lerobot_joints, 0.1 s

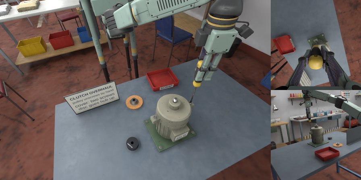R joints 11 116 -83 49 -75 112 -29, 816 167 332, 0 -1 -100, 95 -32 0, 31. Torso joints 617. Base. Camera 1074 -124 628, -66 16 -74, 32 95 -8
{"j1.pos": 11.4, "j2.pos": 115.7, "j3.pos": -82.5, "j4.pos": 49.0, "j5.pos": -74.7, "j6.pos": 112.1, "j7.pos": -28.9, "grip.pos": 26, "t1.pos": 616.7, "forward.pos": 0.0, "left.pos": 0.0, "turn_left.pos": 0.0}

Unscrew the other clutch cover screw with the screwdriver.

{"j1.pos": 11.7, "j2.pos": 115.8, "j3.pos": -82.6, "j4.pos": 49.8, "j5.pos": -74.3, "j6.pos": 111.6, "j7.pos": 1.0, "grip.pos": 18, "t1.pos": 616.3, "forward.pos": 0.0, "left.pos": 0.0, "turn_left.pos": 0.0}
